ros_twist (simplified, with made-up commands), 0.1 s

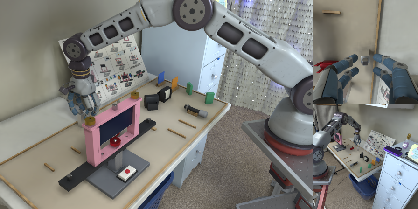R 930 -316 881, 0 0 -100, 66 -75 0, 36, tips 18 -26 147, 18 26 147, -18 26 146, -18 -26 147. Base. Camera 940 519 1429, -28 -80 -52, -96 28 7

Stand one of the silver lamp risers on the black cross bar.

twist: {linear: {x: 0.000, y: 0.000, z: 0.000}, angular: {x: 0.00, y: 0.00, z: 0.00}}
gripper: {position: 0.031}
thumb: {thumb_x: -0.007, thumb_y: 0.033, thumb_z: 0.005}
index: {index_x: 0.000, index_y: -0.023, index_z: -0.002}
middle: {middle_x: 0.000, middle_y: -0.025, middle_z: -0.004}
ring: {ring_x: 0.000, ring_y: 0.035, ring_z: 0.000}
cmd_vel: {linear: {x: 0.000, y: 0.000}, angular: {z: 0.00}}
